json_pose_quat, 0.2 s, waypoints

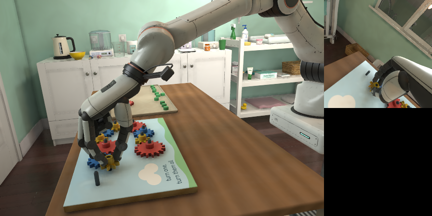R 843 241 60, 4 2 -100, 98 17 4, 12, tips 21 48 176, 34 82 178, 9 82 178, -14 61 79, -31 59 72. Base. Camera 797 786 348, -15 -94 -31, -98 18 -5
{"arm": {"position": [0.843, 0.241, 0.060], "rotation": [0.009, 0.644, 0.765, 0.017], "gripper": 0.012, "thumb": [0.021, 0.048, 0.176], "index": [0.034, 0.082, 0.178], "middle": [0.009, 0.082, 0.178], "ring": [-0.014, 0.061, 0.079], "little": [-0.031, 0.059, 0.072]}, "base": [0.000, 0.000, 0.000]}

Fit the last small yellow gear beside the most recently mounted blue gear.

{"arm": {"position": [0.843, 0.241, 0.052], "rotation": [0.007, 0.645, 0.764, 0.018], "gripper": 0.000, "thumb": [0.022, 0.062, 0.172], "index": [0.032, 0.074, 0.175], "middle": [0.008, 0.075, 0.175], "ring": [-0.014, 0.062, 0.079], "little": [-0.030, 0.059, 0.072]}}
